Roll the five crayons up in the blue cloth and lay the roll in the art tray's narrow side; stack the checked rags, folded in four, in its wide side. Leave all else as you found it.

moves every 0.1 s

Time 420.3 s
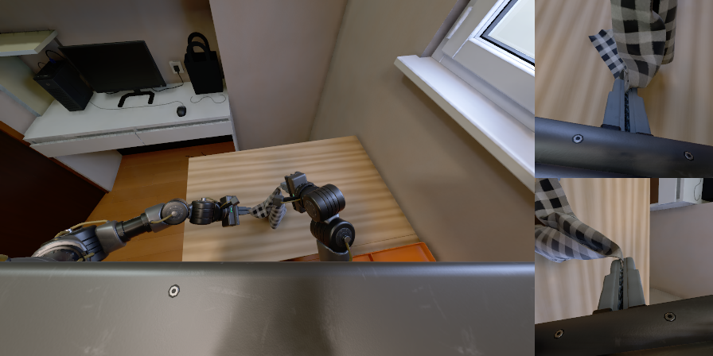C558 R515634329466571562471429565002e551641234 L482676323565570531518526405002e381618273 E500558

R516496511502504499500 L493472507506491504500
R516496511502503499500 L495472506506491504500
R515496511502503499500 L495472506506491504500
R514496511503503499500 L495472506506491504500
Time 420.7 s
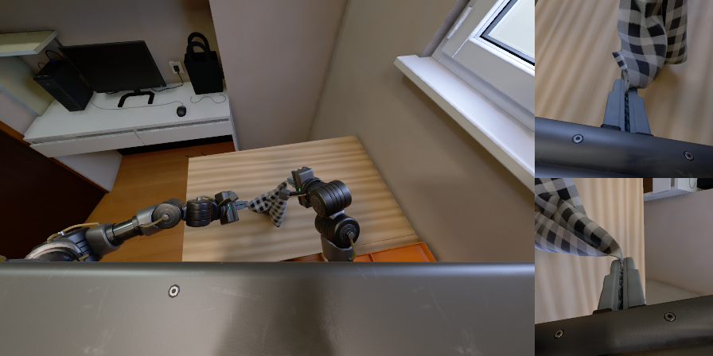C558 R521633333469569565473428564002e552641237 L480666325557570543527534410002e379617271 E500558

R514496511503504499500 L496470507507492504500e500498503
R513496510502503500500 L497467507507492504500e501498505
R514496510502503500500 L497464507507492504500
R513495510502504501500 L497462507507492505500
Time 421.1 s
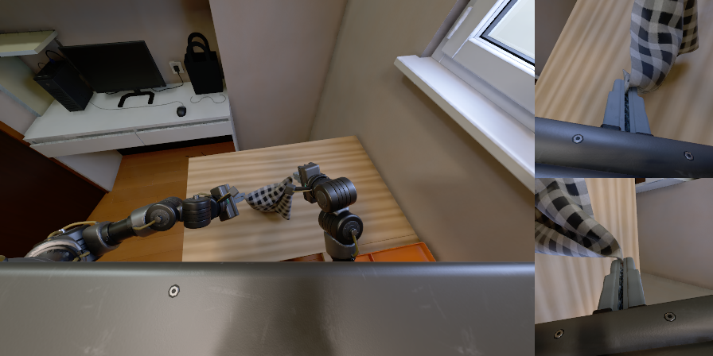C558 R526631337472567569476426563002e554641239 L478652327547568556535544417002e379616272 E500558

R514495511502504500500 L496461507507492505500
R513495511502504501500 L497461508507492505500e505484535
R512496510502503501500 L499464508507493504500e501464555
R510496509502503500500 L498469507506493504500e501460555
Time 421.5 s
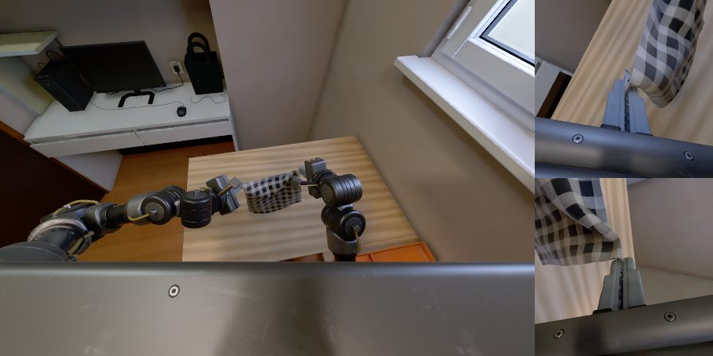C558 R532629342476565572480424561002e554641242 L477635331535564568540555427002e381610286 E500558

R508497507502503500500 L496477505505494504500e505476535
R506498504502503500500 L497484502504495503500e510495514
R502499501 L499491500503497502500e508505503
L499495500
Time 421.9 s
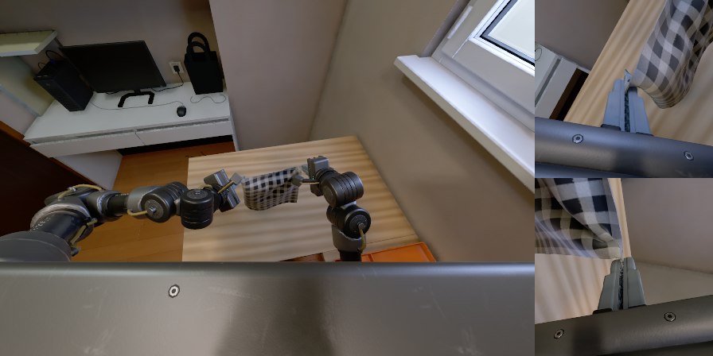C558 R534629344478563574482423561002e558642244 L476629332528562573543560433002e383604295 E500558

hold
hold
R500500500
hold
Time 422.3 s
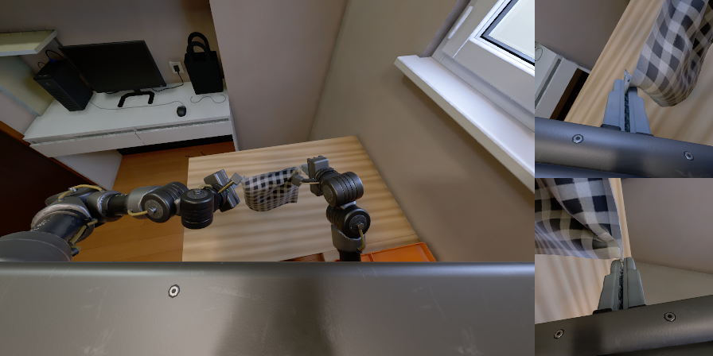C558 R534629344478563574482423561002e558642243 L476629332528562573543560433002e384604295 E500558

hold
R501499499 L501500500
L501500500
R501500500
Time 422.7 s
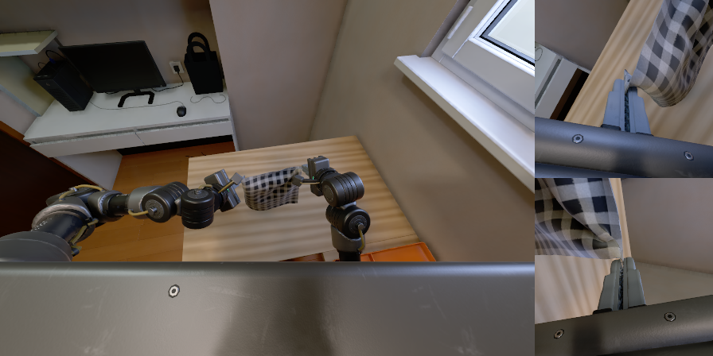C558 R534628344478563574482423561002e558642243 L476629332528562573542560433002e384604295 E500558

hold
hold
hold
hold
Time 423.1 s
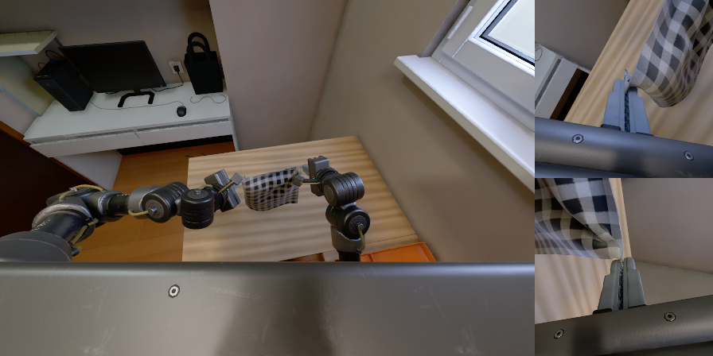C558 R534628344478563574482423561002e557642243 L476629332528562573542560433002e384604295 E500558

hold
hold
hold
L499499500501500501500
R502500500500501501500 L498500501501501503500
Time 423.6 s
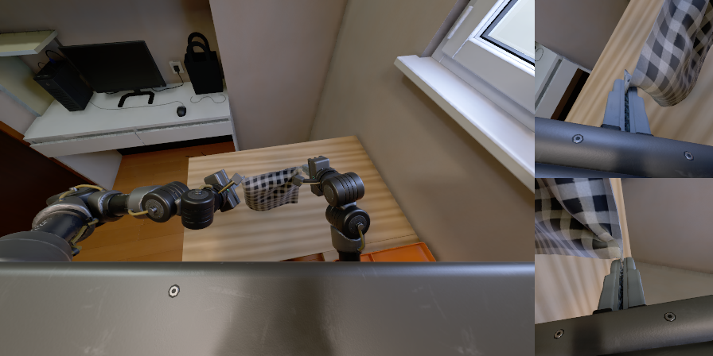C558 R534628344478563574482423561002e558642243 L476629332528562573542561433002e384604295 E500558

R503500500 L496500502501501504500
R503500500500502501500 L494500503500501504500
R503499500 L495499503500501504500
R503499501 L496500502501502504500
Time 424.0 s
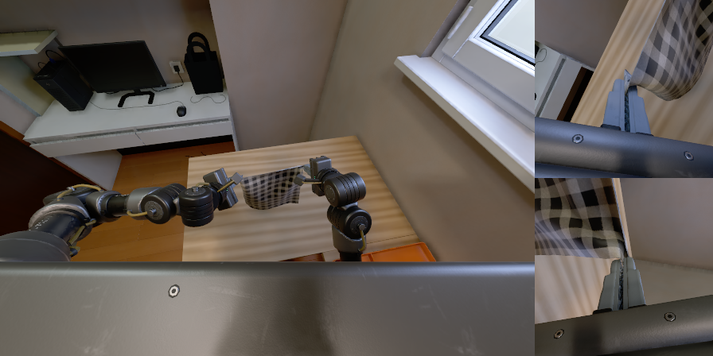C558 R535628344479563575484422561002e558642243 L474629333526563573538563432002e383604295 E500558

hold
hold
hold
hold
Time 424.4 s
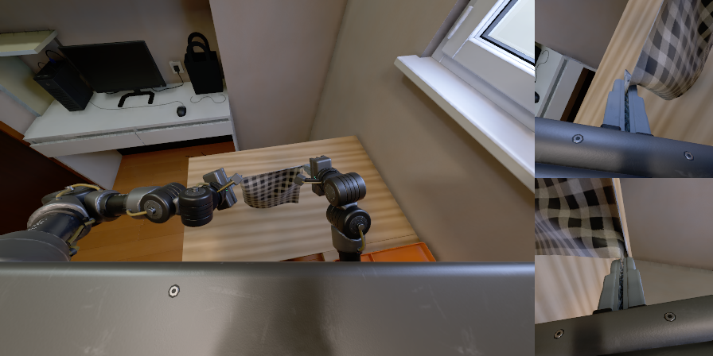C558 R535628344479563575484422561002e557642243 L474629333526563574535565433002e382603295 E500558

hold
R500500500
hold
L500499500
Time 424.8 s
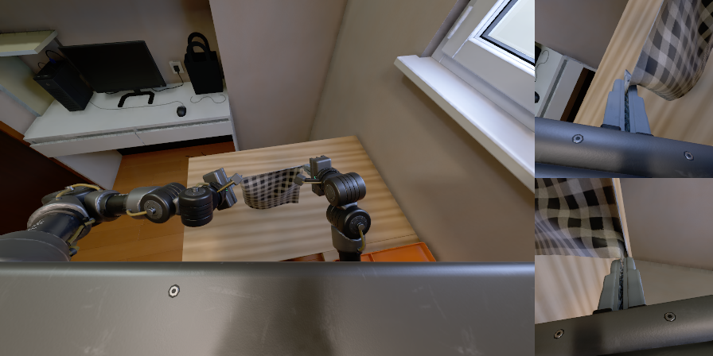C558 R535628344479563575484422561002e557642243 L474629333526563574535565433002e382603295 E500558

R500500500500501501500
hold
hold
hold
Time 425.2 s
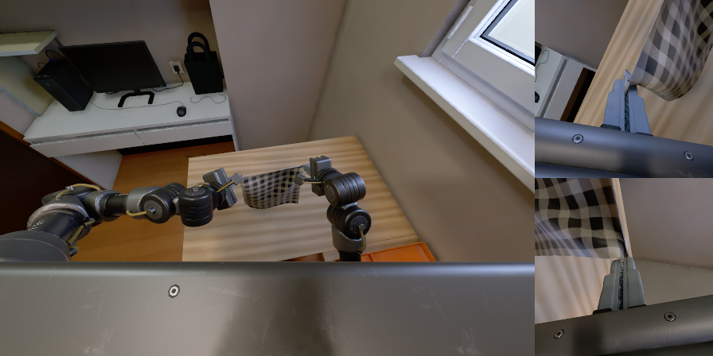C558 R535628344479563575485422561002e558642243 L474629333526563574535565433002e382603295 E500558

R500500500
L500500500
hold
hold
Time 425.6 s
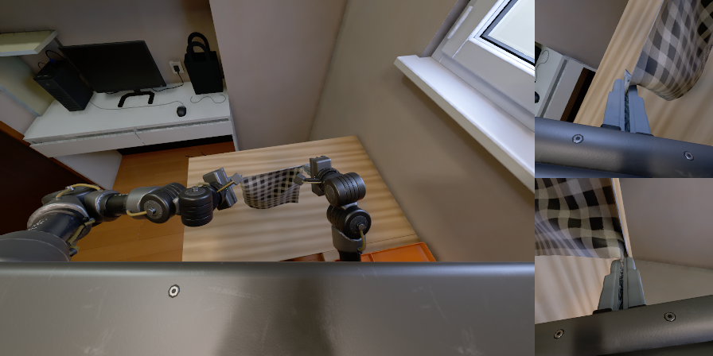C558 R535628344479563575485422561002e558642243 L474629333526563574535565433002e382603295 E500558

hold
hold
hold
Le501507494
Le504519483
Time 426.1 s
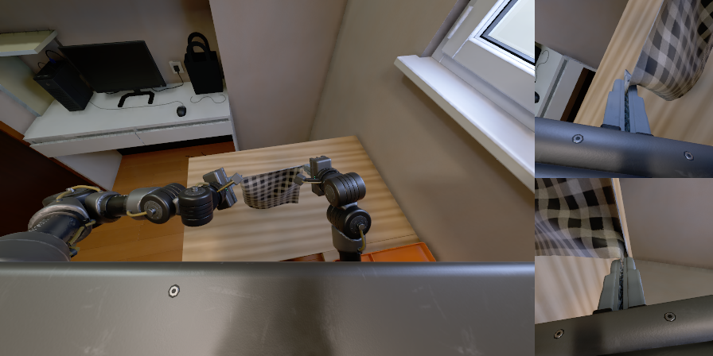C558 R535628344479563575485422561002e558642243 L474629333526563573535565432002e382604294 E500558

Le507528473
Le510531469
Le513531468
Le516531467
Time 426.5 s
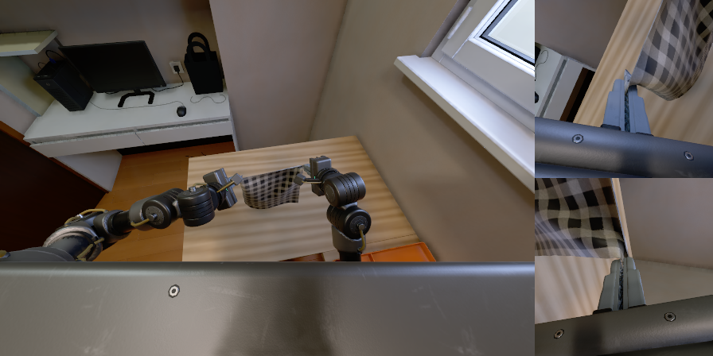C558 R535628344479563575485422561002e558642243 L474629333526563573535564432002e386616282 E500558

Le519530467
Le523529467
Le527528466
L500498500e530526466
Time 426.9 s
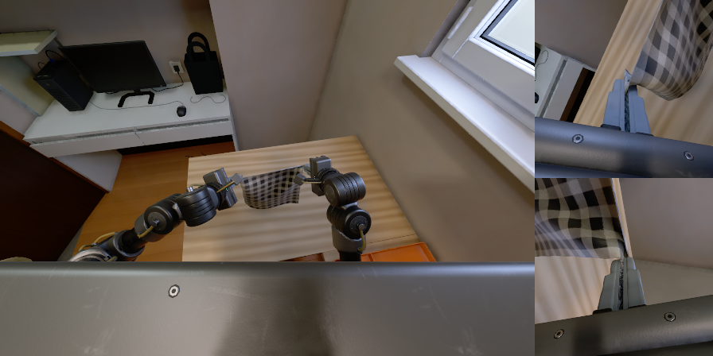C558 R535628344479563575485422561002e558642243 L474629333526563573535565432002e394628268 E500558

Le534525466
Le538523466
Le541520467
Le545517468
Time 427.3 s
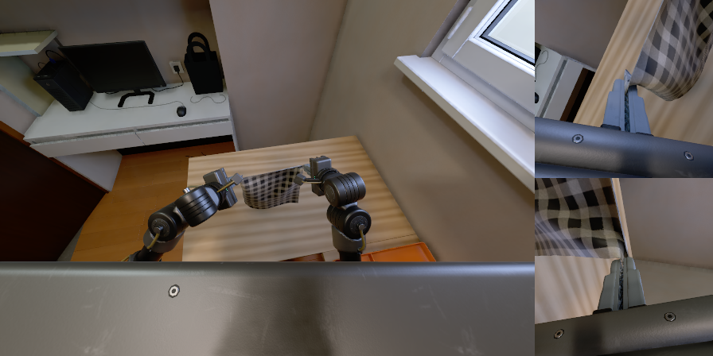C558 R535628344479563575485422561002e558642243 L474629333526563573535565432002e409637254 E500558

R499500500 L499500500500500501500e540512475
R498500499499500500500 L497500500499500505500e522506490
R496500499499499500500 L494500500498501508500
R491501499 L490500499498502511500
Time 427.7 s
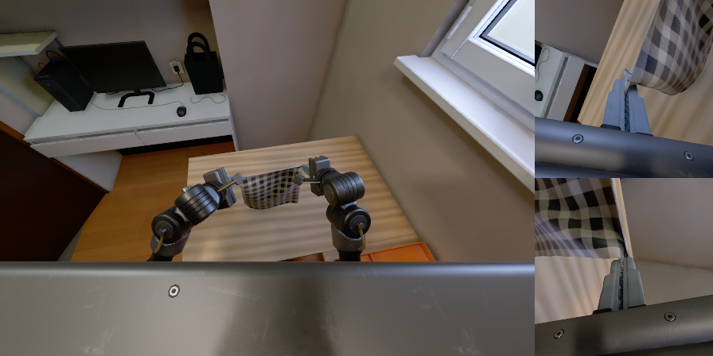C558 R534628344479563574485423562002e557642243 L472629333522565572531566431002e419640249 E500558

R488502499499500501500 L488501498497503512500
R487502497498500501500 L486501498497503514500
R485502496498499501500e503500507 L485501498497503515500
R483502496498499501500 L482500497497504516500
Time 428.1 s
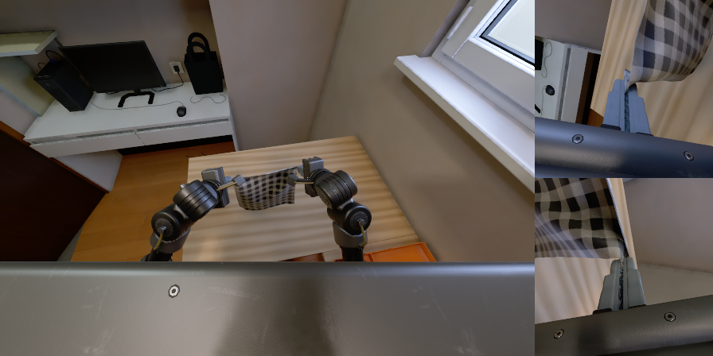C558 R529629343477565573485424563002e561642246 L466630332511572569513567427002e418640252 E500558

R481502497 L481500497496504516500
R481502497498499501500 L481501497496504516500
R482503497 L482501498496503516500
R482503496498499502500 L482500498496503516500
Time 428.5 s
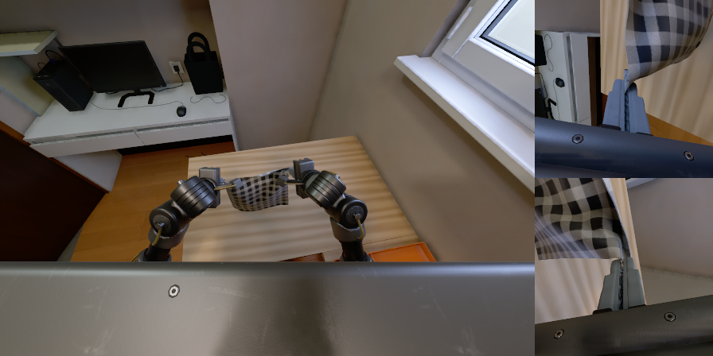C558 R522630342476566571486425564002e565641252 L459630331498577564494564423002e417639256 E500558

R485501497499499501500 L483500498496503515500
R486502496 L486500498497503514500
R489501497499499501500 L490497500498503512500e512502503
R493501498 L495495503499503510500e559511484
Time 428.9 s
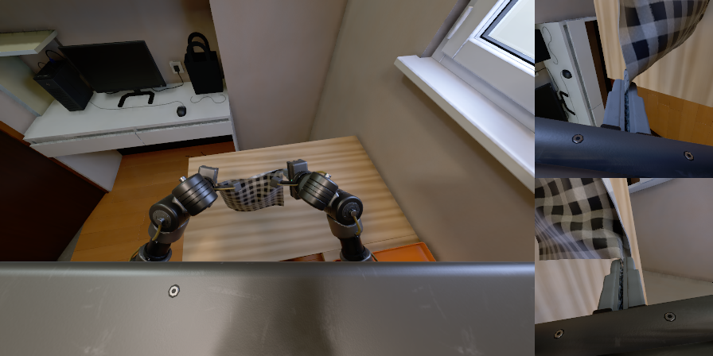C558 R517631340474567570486426566002e567641256 L454629331487577562479559422002e417638260 E500558

R495501499 L495500499498502508500e589513470
R500499499500500500500 L496504494e566507475
R501500499
L498500499500499501500
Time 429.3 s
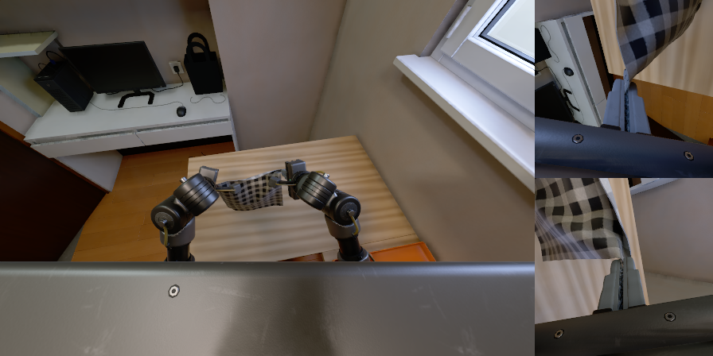C558 R515631340474567570486426566002e564641256 L452630330483577561475556421002e440641252 E500558

hold
hold
hold
hold
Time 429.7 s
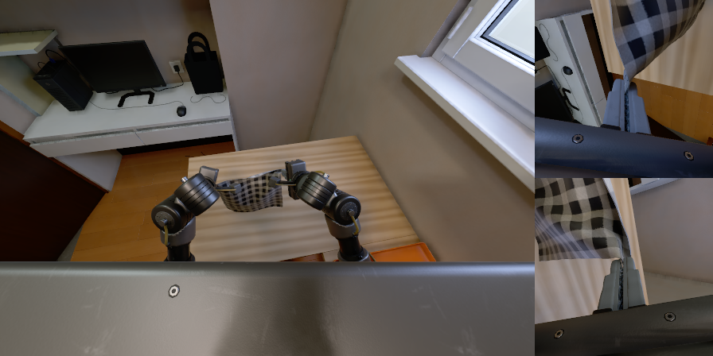C558 R516631340474567570486426566002e565641256 L452630330482577561475556421002e441641252 E500558

L501500500
hold
hold
hold
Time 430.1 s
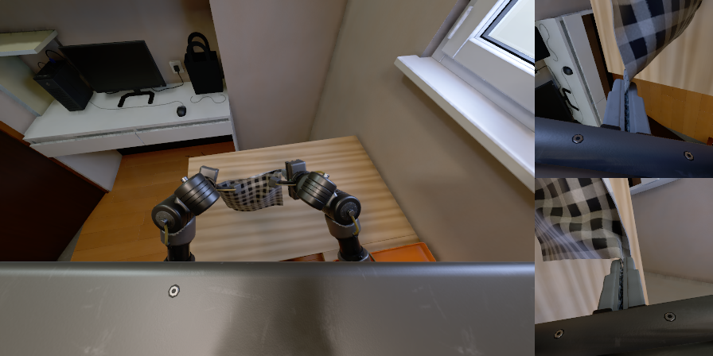C558 R516631340474567570486426566002e565641256 L452630330482578561475556421002e441641252 E500558

hold
hold
hold
hold
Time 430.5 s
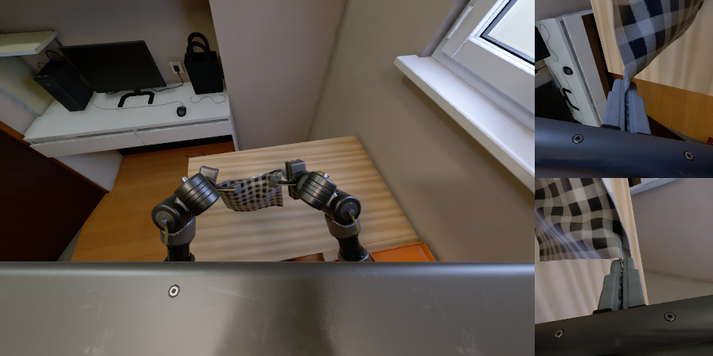C558 R516630340474567570486426566002e565641256 L452630330482577561475556421002e440641252 E500558

hold
hold
hold
hold
hold
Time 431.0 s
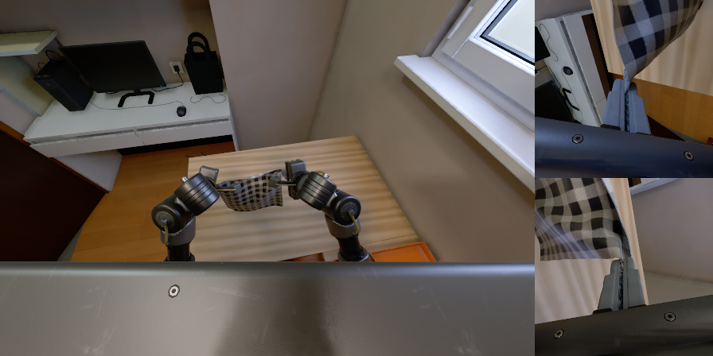C558 R516630340474567570486426566002e565641256 L452630330482577561475556421002e441641252 E500558

hold
hold
hold
hold
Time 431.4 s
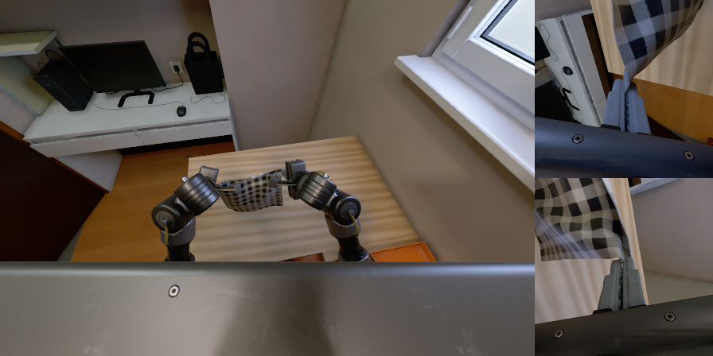C558 R516630340474567570486426566002e565641256 L452630330482577561475556421002e441641252 E500558

hold
hold
R502506500499501500500 L501506498499500499500
R503513500498501501500 L502514496498499498500
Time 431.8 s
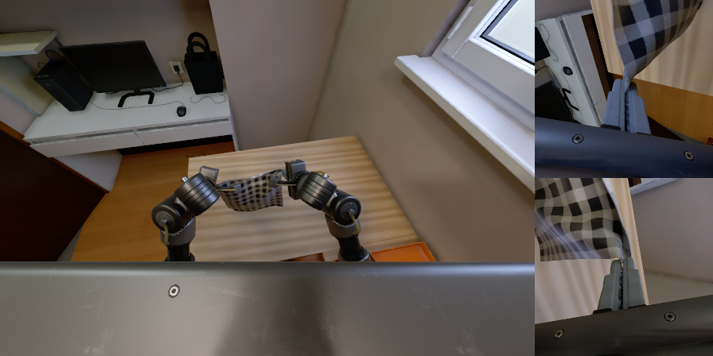C558 R516631340474567569486426566002e566641256 L452631330483578560476556421002e441641251 E500558

R505520500497501501500 L503521495498498498500
R507524499496502501500 L504525496498498498500
R510524502496502499500 L507525501497498497500
R513524506495501497500 L511523505496497495500
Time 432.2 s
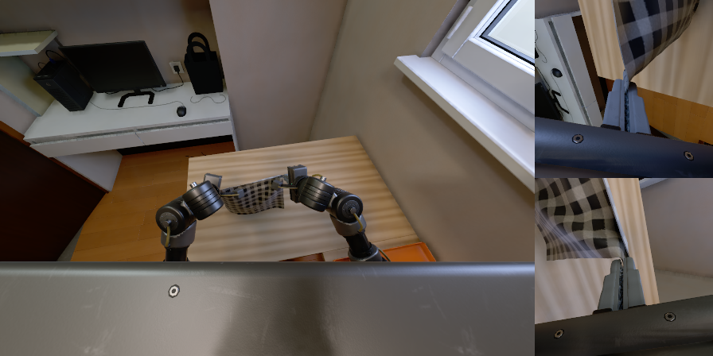C558 R519640341476570567488429570002e576640258 L454640329483580557480554418002e436642248 E500558

R513523510494500497500 L514521510496497494500
R512522512494501497500 L514522512496496494500
R510521515494501496500 L510523515496495494500
R509522518493501495500 L508524517496495494500
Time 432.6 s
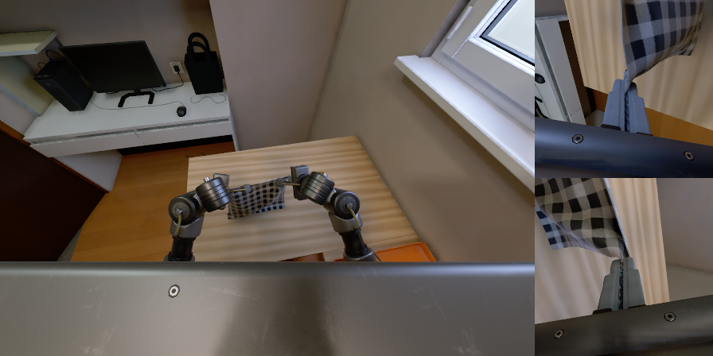C558 R524649346480576561486436575002e570641256 L459649334487584552489551415002e437641253 E500558

R506525519492500496500 L506524520495495494500
R503524520493500495500 L503523521495494494500
R501522520493501496500 L500522520496494495500
R500521520494501497500 L499521519496495496500
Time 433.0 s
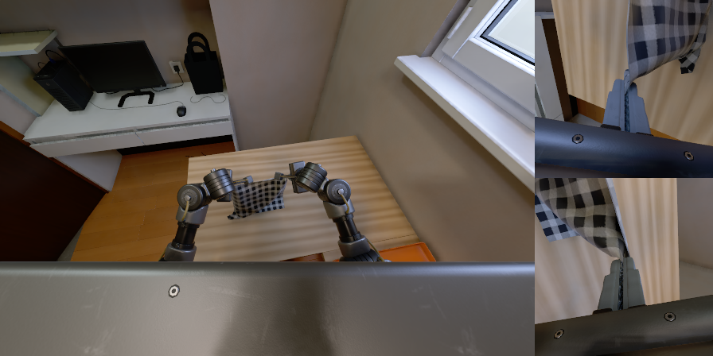C558 R525659353485584553482445582002e568639264 L461659342490589545500545411002e434640259 E500558

R498520519495500498500 L498519519496496496500
R498518519495500498500 L498518519497496496500
R498518518495500498500 L498518518497496496500
R496518518495500498500 L497518519497496497500
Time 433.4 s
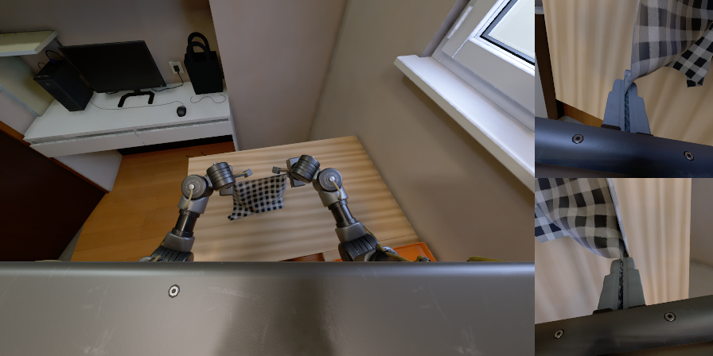C558 R524667361487588546481452586002e568636273 L460667349492591540507541409002e431638266 E500558

R497519520495500497500 L497520520497496497500
R496520523495500498500 L496520522498497497500
R495521523496500498500 L495521523498497497500
R495520522496500499500 L495520523498497497500
